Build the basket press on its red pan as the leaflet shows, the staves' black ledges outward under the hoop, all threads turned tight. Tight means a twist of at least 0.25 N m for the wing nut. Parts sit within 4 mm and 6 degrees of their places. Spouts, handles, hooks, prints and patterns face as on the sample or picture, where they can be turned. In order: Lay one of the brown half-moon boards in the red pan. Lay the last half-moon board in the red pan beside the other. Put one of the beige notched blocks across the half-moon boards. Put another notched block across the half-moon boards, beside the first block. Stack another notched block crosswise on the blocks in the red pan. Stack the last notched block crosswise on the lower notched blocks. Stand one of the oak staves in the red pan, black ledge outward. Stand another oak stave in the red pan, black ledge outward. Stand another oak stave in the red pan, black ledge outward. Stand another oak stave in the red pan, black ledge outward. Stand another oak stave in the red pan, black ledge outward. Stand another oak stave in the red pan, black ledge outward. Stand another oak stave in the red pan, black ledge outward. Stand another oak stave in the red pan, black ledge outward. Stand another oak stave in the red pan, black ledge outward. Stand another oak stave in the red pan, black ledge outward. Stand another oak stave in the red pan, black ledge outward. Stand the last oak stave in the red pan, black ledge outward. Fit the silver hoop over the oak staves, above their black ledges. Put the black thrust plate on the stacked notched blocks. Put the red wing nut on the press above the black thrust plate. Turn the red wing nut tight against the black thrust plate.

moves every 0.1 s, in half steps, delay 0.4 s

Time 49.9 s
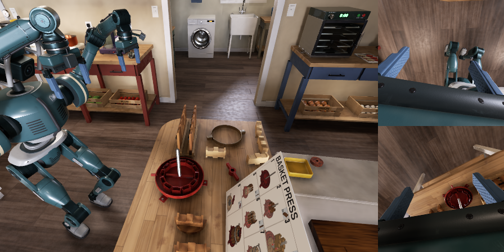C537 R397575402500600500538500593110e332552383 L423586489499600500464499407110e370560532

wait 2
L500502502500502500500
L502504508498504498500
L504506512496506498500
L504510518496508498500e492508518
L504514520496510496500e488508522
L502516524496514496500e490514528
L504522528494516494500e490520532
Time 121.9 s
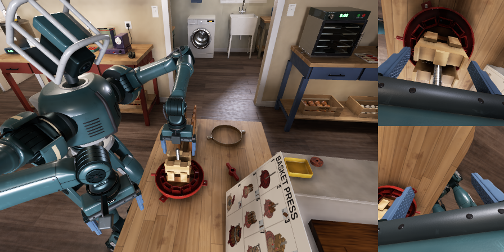C537 R449629315500600500417500445105e381570284 L485640389500600499599500489107e491568463

L505492621502500499460e468508621
L506496627501500502460e457524629
L505498632503500501460e445538631
L505500632502500499460e432546623
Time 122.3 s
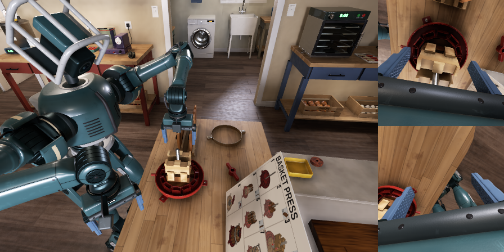C537 R449629315500600500417500445105e381570284 L486635401500600498599499489103e489567476

L505502632503500501467
L505504632
L506506633
L507508631
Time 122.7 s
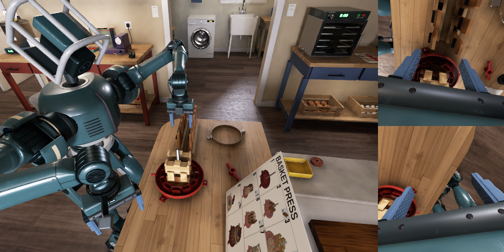C537 R449629315500600500417500445105e381570284 L487634429500600499599500489067e480572504

L506512623
L505518606
L505522581504500501500
L502522550e468534507
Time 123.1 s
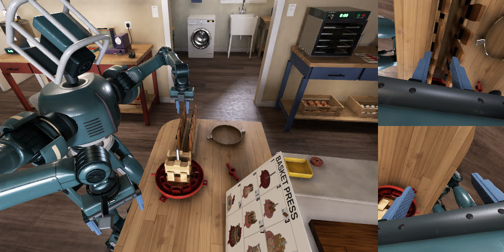C537 R449629315500600500417500445105e381570284 L488635457500600498599500489034e460588528

L502516525
L501508510
hold
hold
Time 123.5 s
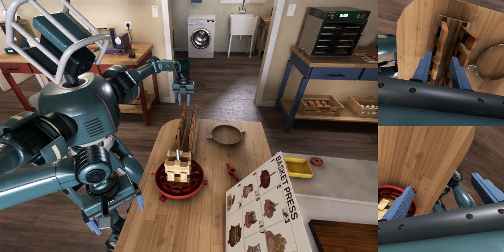C537 R449629315500600500417500445105e381570284 L489638480500600499599500488034e443604536

L500508500499498498500
L500518500
L500532500
L499542498e489496504
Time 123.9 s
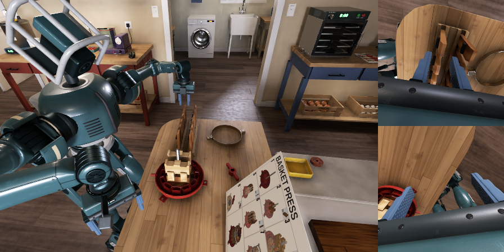C537 R449629315500600500417500445105e381570284 L489641483500600500599500488034e440607537

L500538500e491494503
L500524500
L500512500
hold
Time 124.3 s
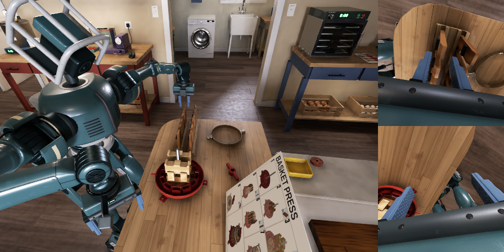C537 R449629315500600500417500445105e381570284 L489645483501600500599499489034e439607537

hold
L500498500500500500466
hold
L500500500
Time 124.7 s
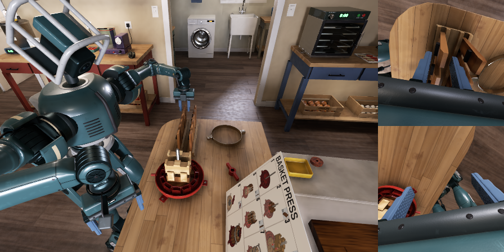C537 R449629315500600500417500445105e381570284 L489651483501600500599499489034e438607538

hold
hold
hold
hold
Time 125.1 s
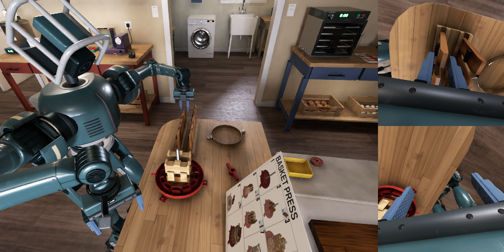C537 R449629315500600500417500445105e381570284 L489650483501600500599499489021e438607538

hold
L502490499
L500478500
L498468501
L494464502
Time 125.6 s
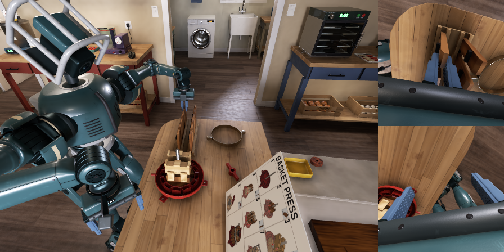C537 R449629315500600500417500445105e381570284 L489651483500600500599500489011e438607538

L482464502
L468466500
L456462488500504500500
L451458468500508500500
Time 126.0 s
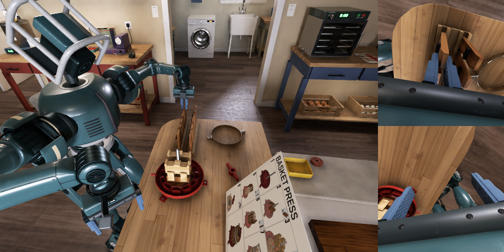C537 R449629315500600500417500445105e381570284 L489646483500600500599500489011e438606537

L453460438501514502500
L456466409501518502500
L465476392500520500500
L472486381498522501500
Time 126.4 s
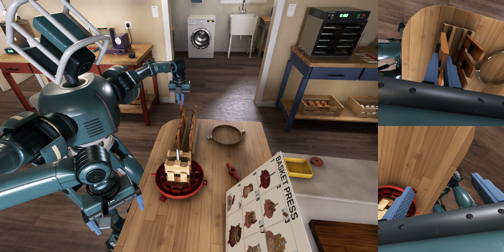C537 R449629315500600500417500445105e381570284 L483638483501600499599499488011e436608538

L481494377499524503500
L487496376498524501500e609408404
L489500375498522501500e598416386
L491502374498522501500e586430373
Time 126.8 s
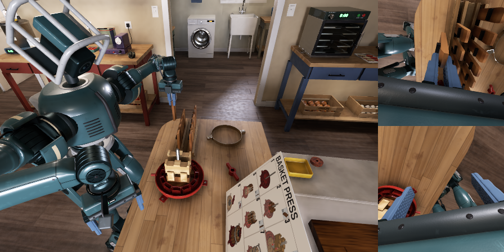C537 R449629315500600500417500445105e381570284 L473631465501600500597499476011e451596534

L493504374498522501500e572448365
L493506374498522501500e558460366
L491510376498520501500e543474367
L491514382498516501500e531486373
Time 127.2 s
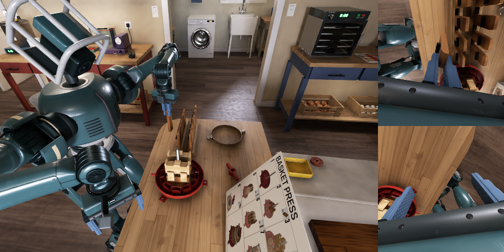C537 R449629315500600500417500445105e381570284 L469630438501600501591500459011e474576513

L495518398498510501500
L495520419
L497522448497502499500
L499520473
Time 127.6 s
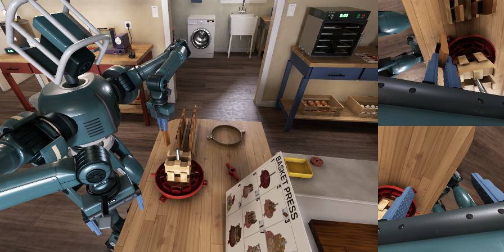C537 R449629315500600500417500445105e381570284 L467631412501600501584500445011e487567483

L501512489498500501500
hold
hold
hold
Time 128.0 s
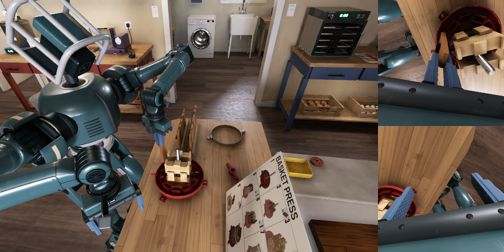C537 R449629315500600500417500445105e381570284 L466635394501600501581500441011e490567464

L502502499
L504504499
L504506499
L503508497
L503508497497500499500
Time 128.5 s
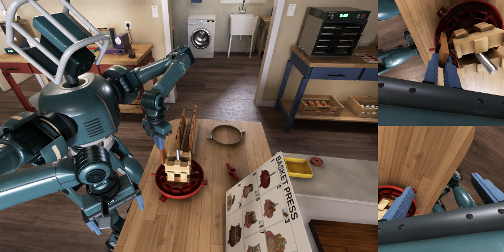C537 R449629315500600500417500445105e381570284 L466637393500600500581499441011e491568463

L504506499
L504506499
L504508499
L504508499
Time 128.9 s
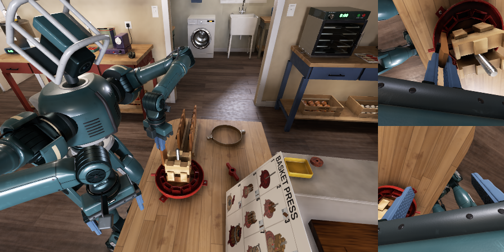C537 R449629315500600500417500445105e381570284 L467638392500600499581499441011e491569462

L502508499
L500510500
L500510500
L500510500
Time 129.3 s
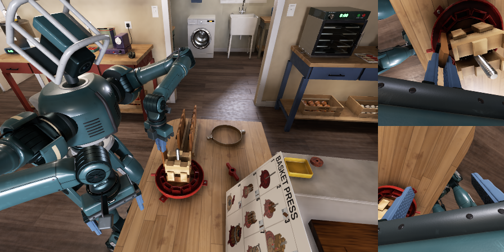C537 R449629315500600500417500445105e381570284 L468640392501600499581498441011e491570463

L500510500
L500510500
L500510500
L500510500
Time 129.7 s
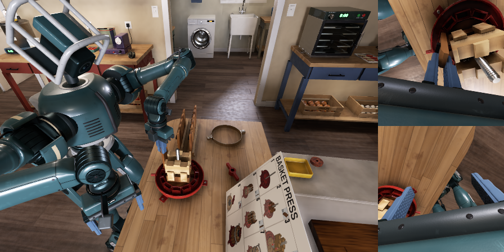C537 R449629315500600500417500445105e381570284 L468642392501600499581499441011e492571462

L500510500
L500510500
L500510500
L500508500
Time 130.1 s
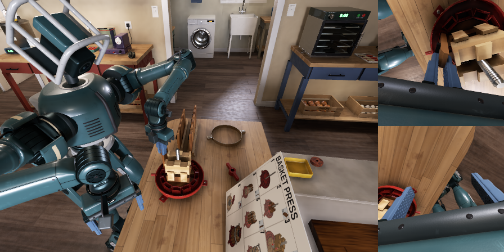C537 R449629315500600500417500445105e381570284 L468644392501600499581498441011e492572462

hold
L500500500500500500500
hold
hold
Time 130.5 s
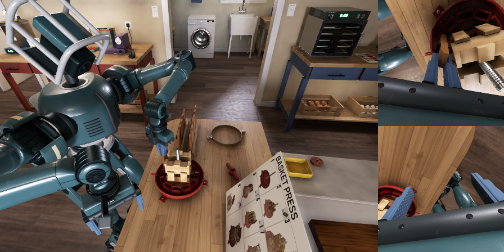C537 R449629315500600500417500445105e381570284 L468646392501600499581498441011e493573461

hold
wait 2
L503500501498500501510
L503500501498500501505
L500500500
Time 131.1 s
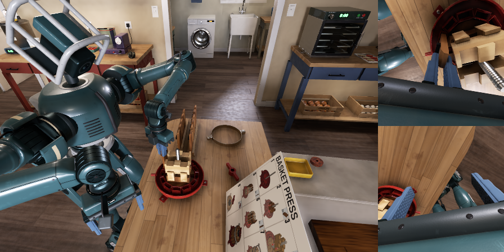C537 R449629315500600500417500445105e381570284 L468646392501600499581498441011e492573461

L499492498
L500480500
L500468500
L500460500
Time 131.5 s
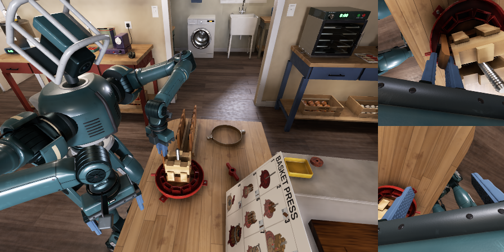C537 R449629315500600500417500445105e381570284 L468646392501600498581498441016e493573462

L503462508
L505470521
L509478539500498500500
L513484555502494499518
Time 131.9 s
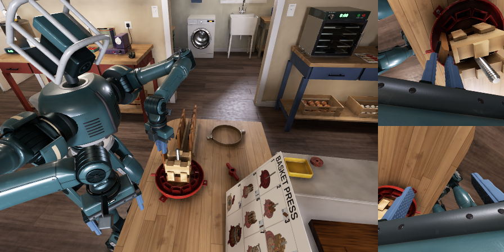C537 R449629315500600500417500445105e381570284 L468640392501600498581498441016e492571463

L518488578502488499500
L526492599500482500500e477508612
L528496613501478502500e463514627
L528498619501474502500
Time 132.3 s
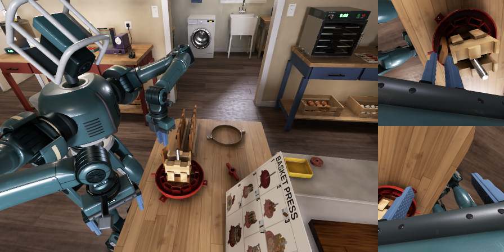C537 R449629315500600500417500445105e381570284 L469634398501600498582498442016e491569469

L529502621503474501500
L531504621503474501500
L530506623503474501500
L530508623502474499500
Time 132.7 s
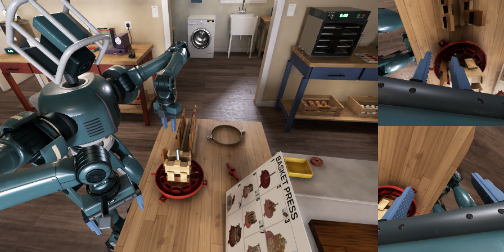C537 R449629315500600500417500445105e381570284 L475632420501600498589498455034e486571492

L528510619502476499500
L530512619503478501500
L527518605503482501500
L521522586
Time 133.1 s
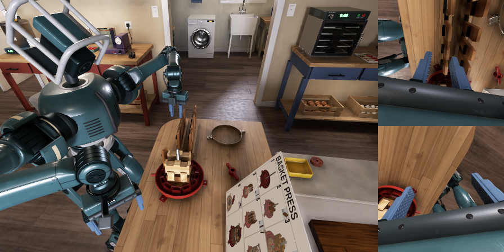C537 R449629315500600500417500445105e381570284 L481633447500600498596499473034e470583519

L514522559504496499500
L509522533
L505514513
hold
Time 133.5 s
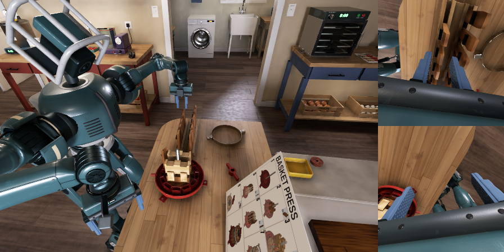C537 R449629315500600500417500445105e381570284 L487637471500600498599500487034e450597534

hold
hold
hold
L500510500
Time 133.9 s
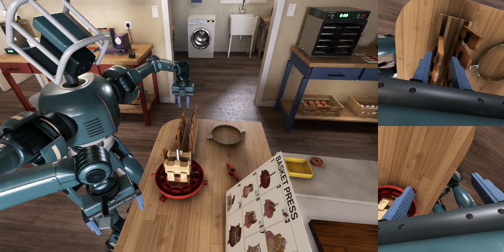C537 R449629315500600500417500445105e381570284 L489640477500600499599499488034e444601536

L500520500
L500534500e494510500
L499542498e494510502
L500536500e496508499
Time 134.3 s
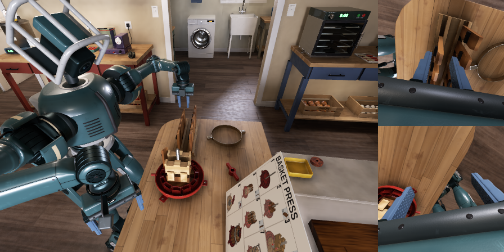C537 R449629315500600500417500445105e381570284 L489641477501600499599499488034e444601536

L498526501e494506502
L500512500e498498501
Le498500501
hold
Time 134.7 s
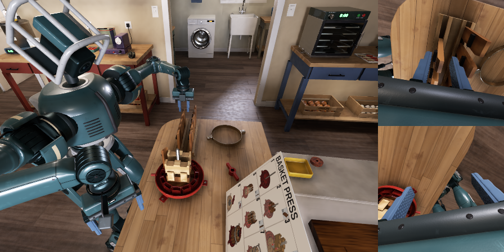C537 R449629315500600500417500445105e381570284 L489648477500600499599500488034e443602537

L500498500500500500466
L500500500
hold
hold
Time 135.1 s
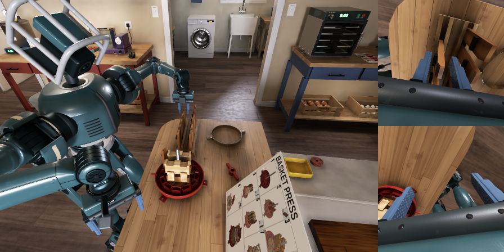C537 R449629315500600500417500445105e381570284 L489651477501600499599499488034e442603537

hold
hold
hold
hold
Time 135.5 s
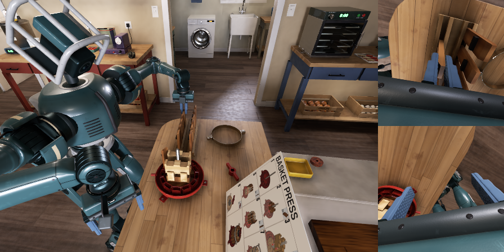C537 R449629315500600500417500445105e381570284 L489651477500600499599500488012e442603537

L500488500
L500476500
L498466501
L492464503
L478462503500502500500
L465456502500506500500
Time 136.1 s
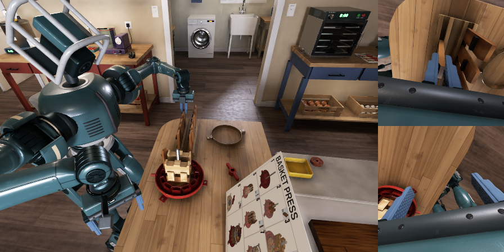C537 R449629315500600500417500445105e381570284 L488650477500600499599500488011e442603537

L452446485500514500500
L449438463500524500500
L458438432501536502500
L471442404501544502500
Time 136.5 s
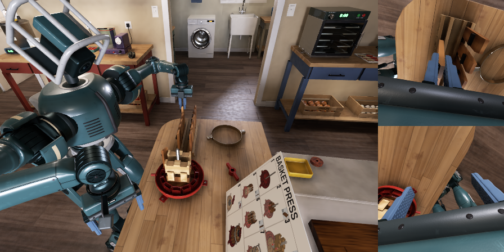C537 R449629315500600500417500445105e381570284 L486642477501600499599499488011e442603537

L484450387501548502500
L494460377498548501500e603398418
L501470373498550501500
L505478372498550501500
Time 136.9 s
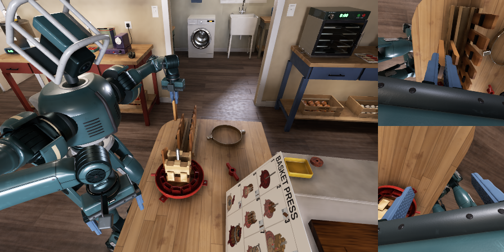C537 R449629315500600500417500445105e381570284 L476629469501600499596499470011e447599535

L506494369499550503500
L510508370498548501500e565456376
L513532379498544501500e555476382
L514554394498538501500e546500393
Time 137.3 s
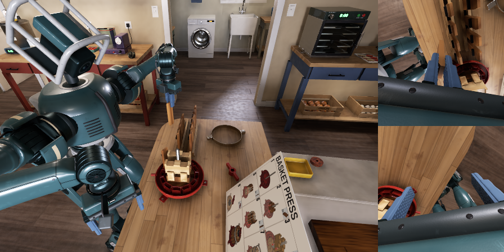C537 R449629315500600500417500445105e381570284 L474620444501600500579499438011e470578518

L514566419497526499500
L511568446497514499500
L508554468
L507534483
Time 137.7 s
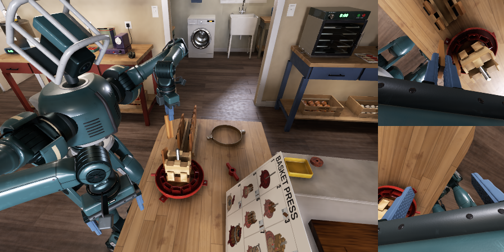C537 R449629315500600500417500445105e381570284 L476621417500600501552501415011e485568492

L504516492500500500500
L501506497
hold
hold
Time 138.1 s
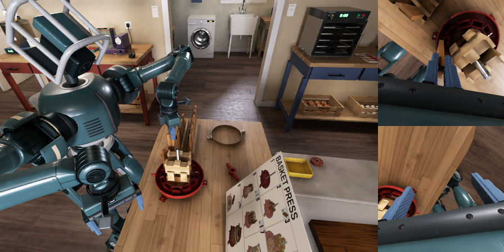C537 R449629315500600500417500445105e381570284 L478634404500600500541500409011e491572478

hold
L501502497
L502504495
L502506495
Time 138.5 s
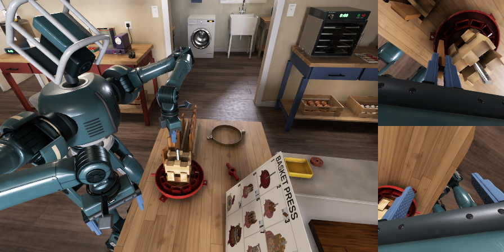C537 R449629315500600500417500445105e381570284 L478637403500600500541500409011e491573477

L502508493
L502506493501500502500
L502506495
L502506495
L502506495
